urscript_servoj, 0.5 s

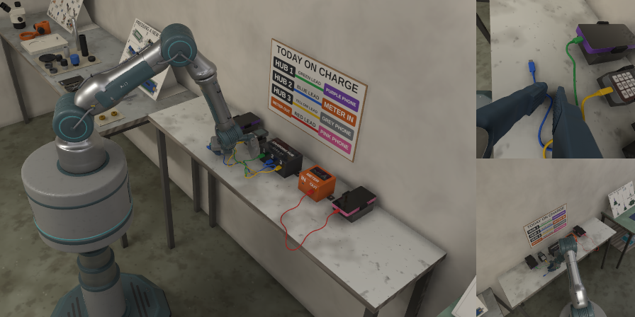R joints 11 52 109 73 43 28, 570 61 869, 17 63 -76, 97 -26 0, 16. Torso joints 255. Base. Camera -6 -1445 2024, 31 74 -59, 92 -38 1
servoj([0.1881, 0.9027, 1.9050, 1.2727, 0.7440, 0.4901])
rq_move(209)
set_torso([0.255])
set_base([0.000, 0.000, 0.0000])

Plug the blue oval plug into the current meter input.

servoj([0.2280, 0.8629, 2.0391, 1.3353, 0.7262, 0.3554])
set_base([0.000, 0.000, 0.0001])
